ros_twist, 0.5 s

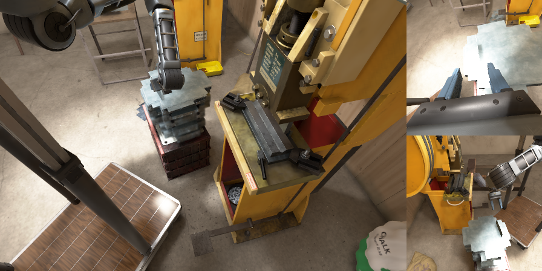R 602 -61 739, 38 67 -64, 85 -52 -4, 55. Camera 30 -631 1373, 53 32 -79, 51 -86 -1

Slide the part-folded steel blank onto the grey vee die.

twist: {linear: {x: 0.042, y: 0.044, z: -0.070}, angular: {x: -0.01, y: -0.01, z: 0.00}}
gripper: {position: 0.055}
